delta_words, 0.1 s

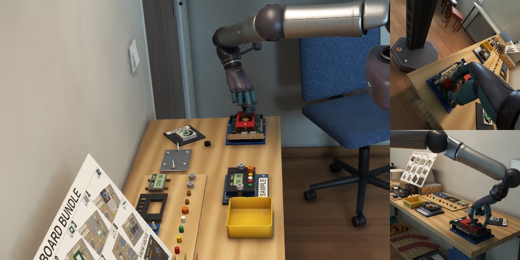R 98 871 1893, 1 100 1, 33 1 -94, 29, tips 15 25 124, 24 69 125, 6 69 126, -10 40 66, -22 39 59. Base. Camera 1756, -4 44 90, 100 8 0

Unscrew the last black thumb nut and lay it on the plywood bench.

R left 1 up 1 cw 40 tipleft 1 open 1t500500500i500500500m500500500r500500500l501500500 B500500500
